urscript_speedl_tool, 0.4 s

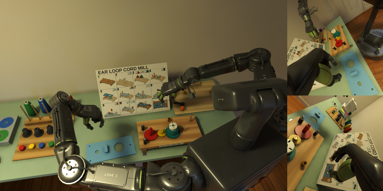R 102 848 801, -7 98 20, -100 -6 -8, 29, tips 15 25 124, 23 69 125, 6 69 125, -10 40 66, -21 39 60. L -247 793 586, 1 100 -1, -95 0 -31, 15, tips 15 -26 124, 15 -68 126, 6 -44 74, -10 -40 66, -21 -39 59. Base. Camera 1770, -2 71 70, 100 3 0

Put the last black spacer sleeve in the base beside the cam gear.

speedl(in_tool([-0.185, -0.135, 0.033, -0.03, -0.16, -0.19]), a=5) # right
rq_move(178) # right
set_thumb([0.000, 0.000, 0.000]) # right
set_index([0.000, 0.000, 0.000]) # right
set_middle([0.000, 0.000, 0.000]) # right
set_ring([0.000, 0.000, 0.000]) # right
set_little([0.000, 0.000, 0.000]) # right
speedl(in_tool([0.000, -0.001, 0.000, 0.00, 0.00, 0.00]), a=5) # left
rq_move(215) # left
set_thumb([0.000, 0.000, 0.000]) # left
set_index([0.000, 0.000, 0.000]) # left
set_middle([0.000, 0.000, 0.000]) # left
set_ring([0.000, 0.000, 0.000]) # left
set_little([0.000, 0.000, 0.000]) # left
set_base([0.000, 0.000, 0.000])
